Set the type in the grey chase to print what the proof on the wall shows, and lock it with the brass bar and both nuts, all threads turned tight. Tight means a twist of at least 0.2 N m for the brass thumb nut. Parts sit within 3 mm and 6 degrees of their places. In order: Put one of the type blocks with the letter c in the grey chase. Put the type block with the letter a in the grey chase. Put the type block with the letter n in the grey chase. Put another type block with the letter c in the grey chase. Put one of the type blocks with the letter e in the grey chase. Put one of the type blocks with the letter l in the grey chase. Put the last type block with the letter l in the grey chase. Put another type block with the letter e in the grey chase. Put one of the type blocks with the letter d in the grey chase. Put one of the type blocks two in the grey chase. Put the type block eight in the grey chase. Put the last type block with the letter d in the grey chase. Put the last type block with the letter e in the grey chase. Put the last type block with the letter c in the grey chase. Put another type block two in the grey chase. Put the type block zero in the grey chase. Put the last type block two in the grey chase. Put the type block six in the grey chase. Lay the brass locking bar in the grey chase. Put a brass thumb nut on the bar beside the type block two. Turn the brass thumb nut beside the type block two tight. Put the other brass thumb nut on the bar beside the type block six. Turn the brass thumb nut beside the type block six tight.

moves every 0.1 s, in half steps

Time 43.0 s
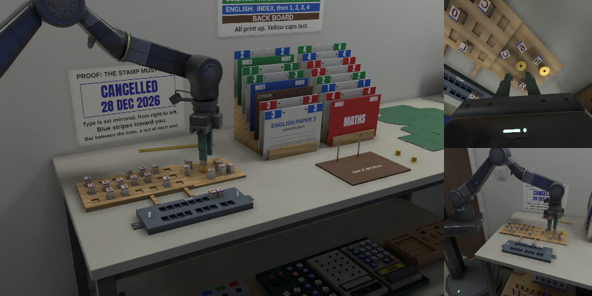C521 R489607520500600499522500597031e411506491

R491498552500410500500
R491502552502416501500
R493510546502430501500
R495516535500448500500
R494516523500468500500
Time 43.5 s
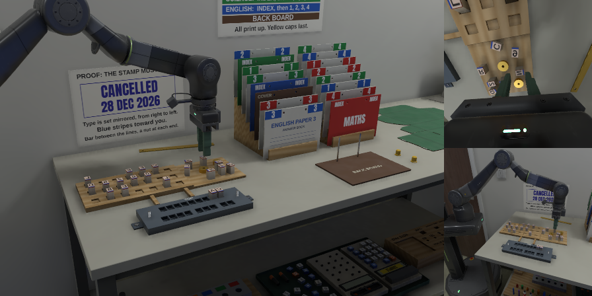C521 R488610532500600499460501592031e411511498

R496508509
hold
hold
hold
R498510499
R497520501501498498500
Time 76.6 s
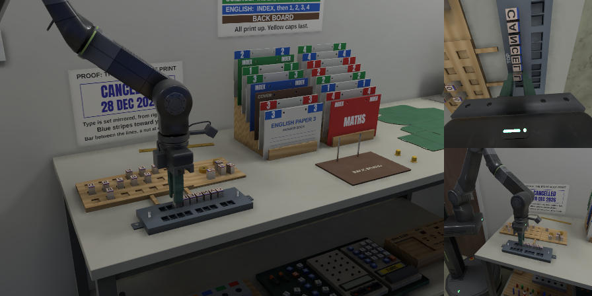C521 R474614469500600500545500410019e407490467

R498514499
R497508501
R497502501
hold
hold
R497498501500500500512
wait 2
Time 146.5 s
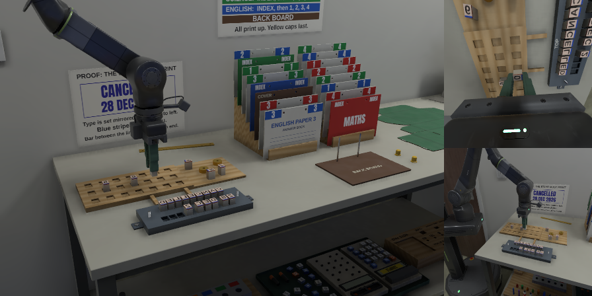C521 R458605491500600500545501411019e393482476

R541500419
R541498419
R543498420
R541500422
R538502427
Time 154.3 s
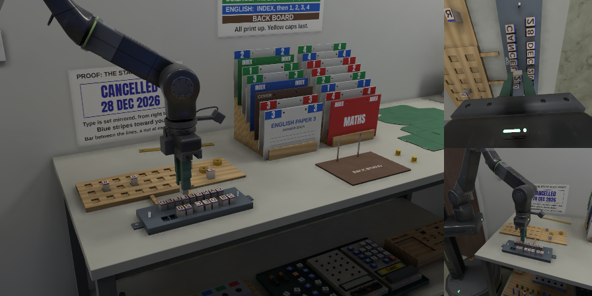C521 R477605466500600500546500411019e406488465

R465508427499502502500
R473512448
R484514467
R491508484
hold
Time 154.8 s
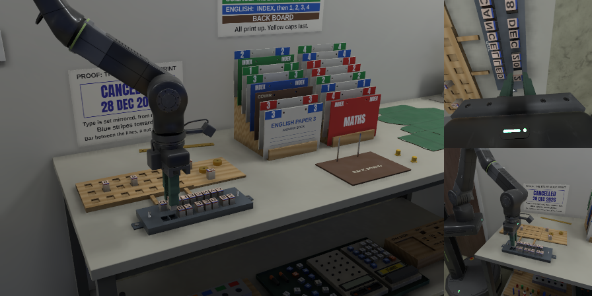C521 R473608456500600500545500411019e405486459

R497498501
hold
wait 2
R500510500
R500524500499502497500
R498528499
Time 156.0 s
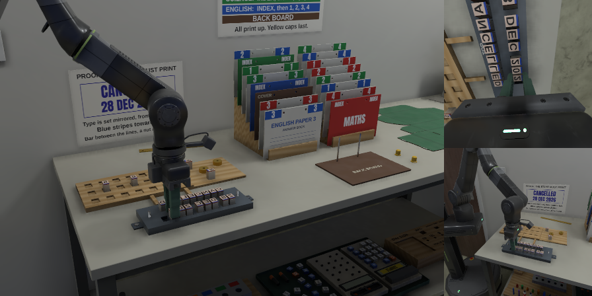C521 R473615456501600500544499410019e408490460

hold
hold
R498498499500500500512
hold
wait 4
R497490501
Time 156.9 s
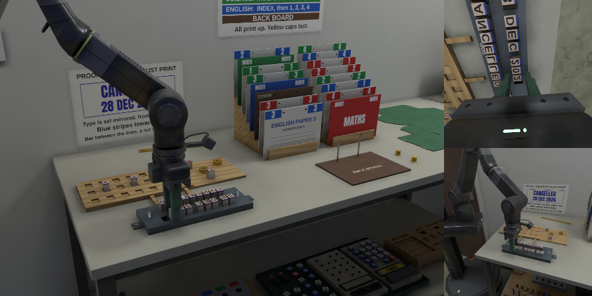C521 R473615456501600500544499410031e409490460

R497474501
R487462515
R468462539
R454472563
R445486576
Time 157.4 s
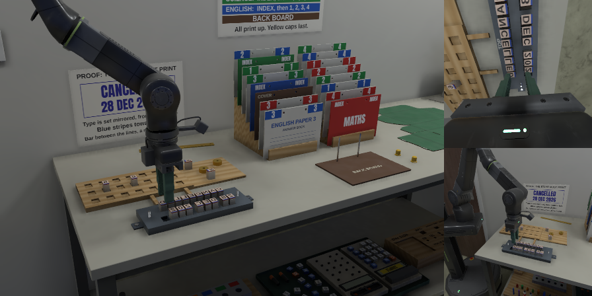C521 R468608464501600500544499410031e401484463

R442494581
R441496583
R441500583
R441500583
R444500578
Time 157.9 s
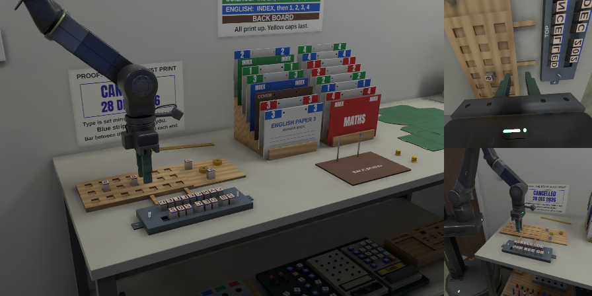C521 R452608486501600499544499410031e391480474

R450502570
R458510554
R472516537
R484516520
hold
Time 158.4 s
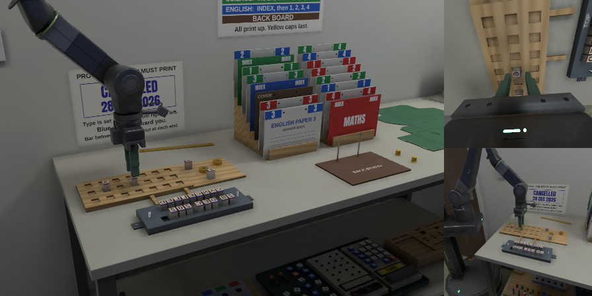C521 R444610499501600499544499410031e387480481

hold
R498498499
hold
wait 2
R498510499
R498520499
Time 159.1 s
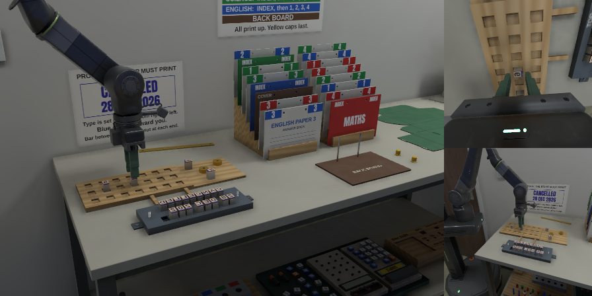C521 R443612500501600500544500410031e388481482

R497522498
R497514498
R498506499
hold
hold
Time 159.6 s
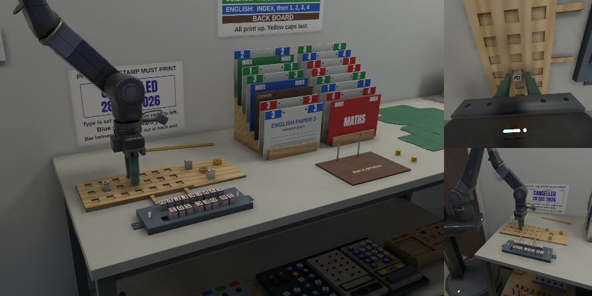C521 R443615499501600500544500410031e390482483

R498498499500498500469
hold
hold
hold
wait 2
R497496501
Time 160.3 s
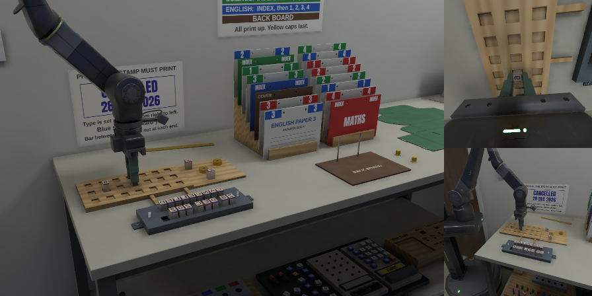C521 R443615499501600500545500411019e390482483

R497482501
R498466499
R502458494
R507458483
R521468459
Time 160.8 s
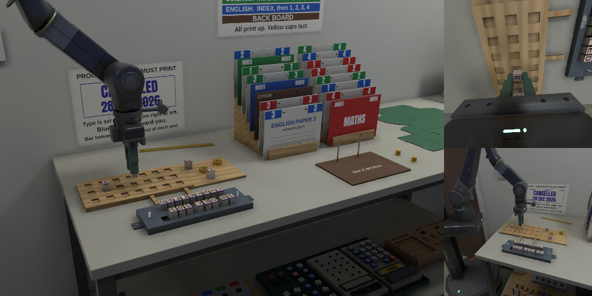C521 R444607498501600500545500411019e386479479

R534480436
R541490422
R543494420
R543498420
R541500422
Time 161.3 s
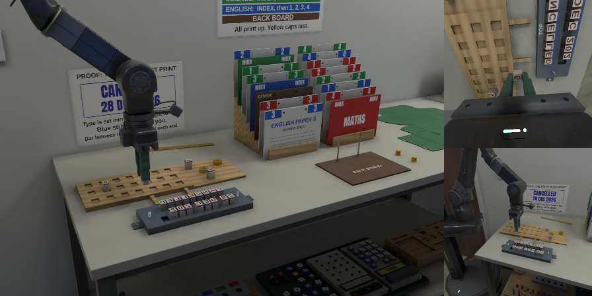C521 R455605479500600500545500411019e391479469

R541500422
R541498422
R539502425
R535508432
R525512449
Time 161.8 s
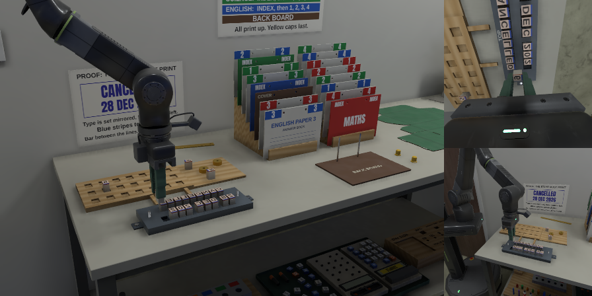C521 R467606458500600500545500411019e400483460

R516514470
R506508487
R501502496
hold
hold
hold
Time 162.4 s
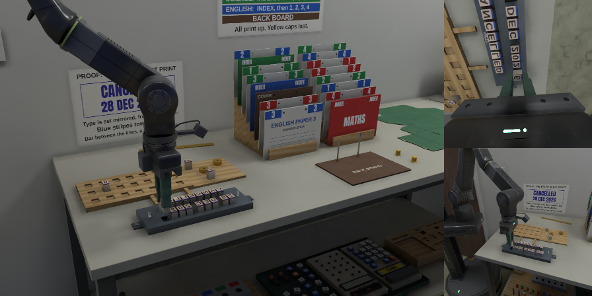C521 R469608454501600500545499411019e402484458

R496510499
R496522499
R497526501502502501500
R497522501
R497518501500500500500
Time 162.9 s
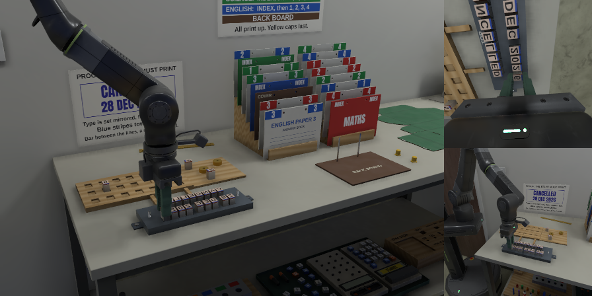C521 R469614454500600500544500410019e405487459

R497514501
R497508501
hold
hold
R498498499500500500510
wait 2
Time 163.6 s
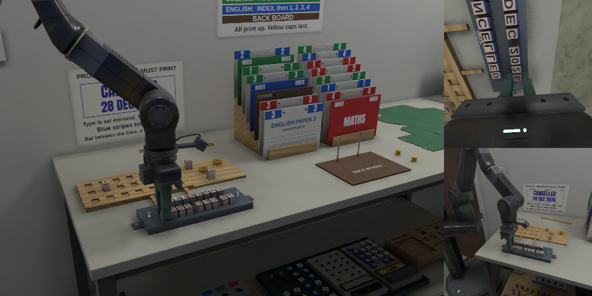C521 R469615454500600500544500410019e407488459

hold
hold
hold
R497490501
R497474501
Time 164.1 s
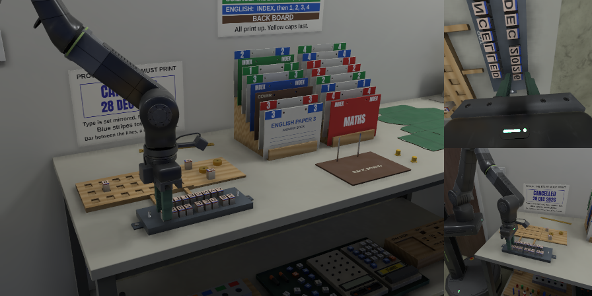C521 R469614454500600500544500410029e406488459

R498464518500502500540
R496464548500504500540
R496462577500504500526
R496454594500504500500
R496460601500504500500
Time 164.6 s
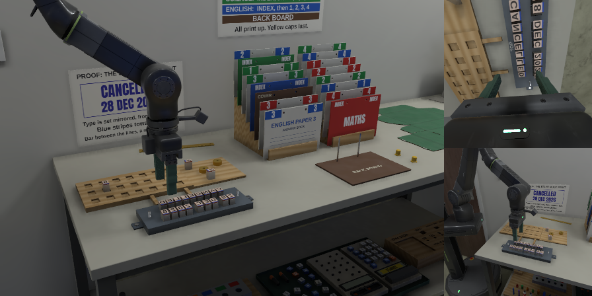C521 R468603472500600500541500409076e400484465

R495480606500506500500
R494496608500506500500
R496500609501504498500
R496498609501504498500
R496498609500506500500
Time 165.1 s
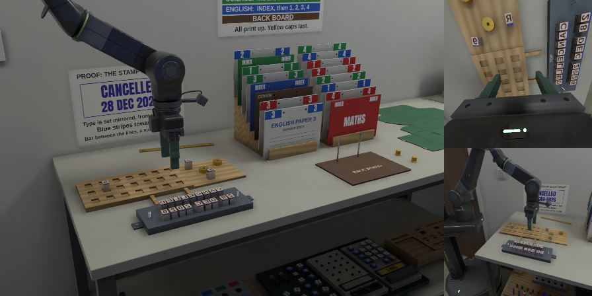C521 R468602501500600499537499407076e397486479

R496498609
R496500609503504499500
R494498608503506499500
R494498608
R496498609500504500500
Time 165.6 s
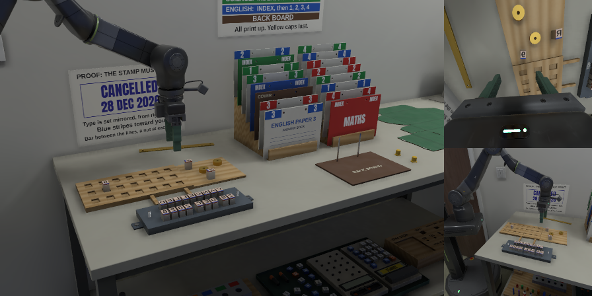C521 R467602527500600500533500406076e397493494

R496498609500506500500
R496498609
R497498607501504498500
R497500600501506498500
R495500589503506499500
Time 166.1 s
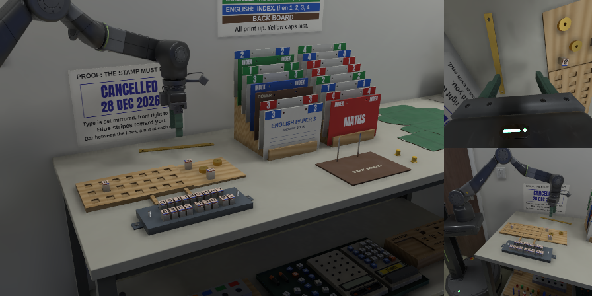C521 R466602559500600499528499404076e397505509

R497498568502504501500
R498498545500504500500
R499498523501504498500
R497498508
hold
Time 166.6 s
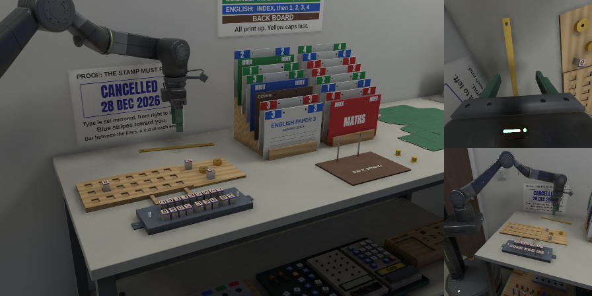C521 R466602568500600500525500403076e396511515

hold
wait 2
R500530500
R500562500
R500578500
R499570497
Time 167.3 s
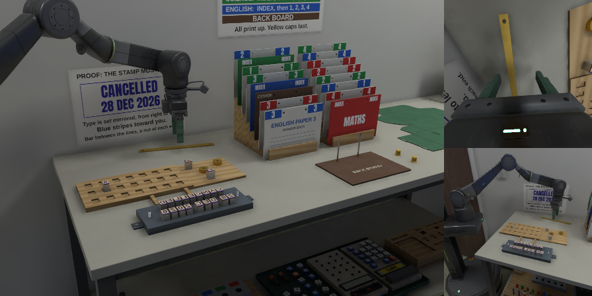C521 R466613568500600500525500403076e398516517

R498550496
R497530498
R498514499
R498504499
hold
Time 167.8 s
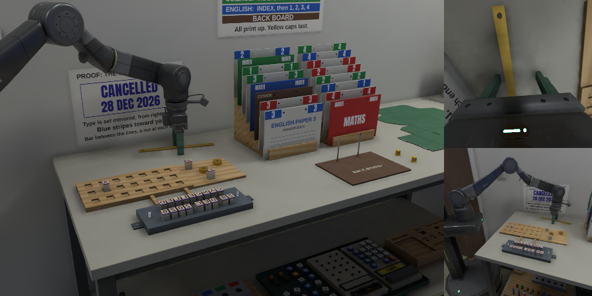C521 R466621568500600500525500403076e400519518

R498498499500500500460
R498498499500500500460
R498498499500500500460
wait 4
R498498499500500500460
R499498497500500500465
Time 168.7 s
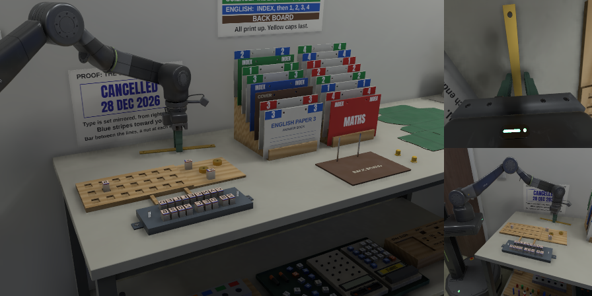C521 R466621568500600500525500403018e400520518

hold
R498496499
R498482499
R498466499
R500450500
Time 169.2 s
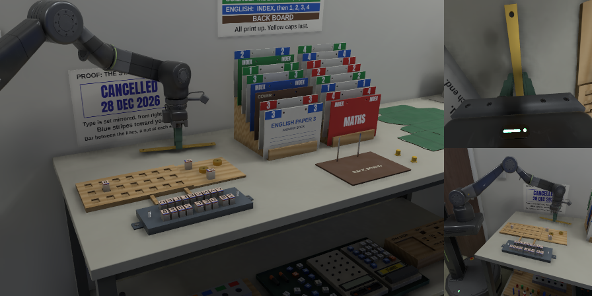C521 R466618568500600500525500403018e399518517

R501444496
R502450472500498500500
R507464444500496500500
R513478417500496500500
R516486399500496500500
